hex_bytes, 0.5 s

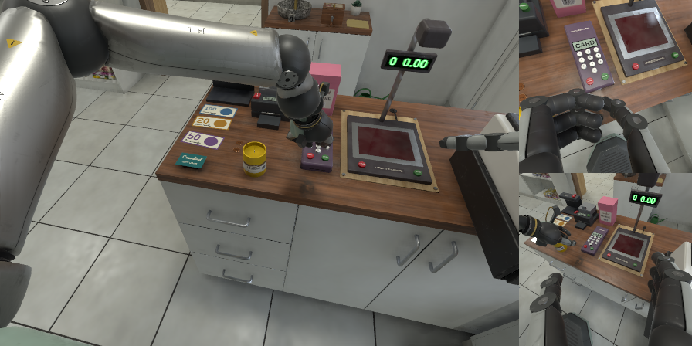R 358 258 316, -20 60 77, 96 -3 27, 126, tips 0 -75 145, 23 74 147, 0 74 147, -23 74 147. L 150 444 511, 35 83 44, 83 -6 -56, 0, tips 0 0 145, 23 -11 108, 0 -11 108, -23 -11 108. Camera 606, 0 74 67, 100 0 0

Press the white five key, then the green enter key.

7FF8068038008008000008008008008008008008008008008008008007E38017C1800800800FFF80080F80480080580E80080080080080580E
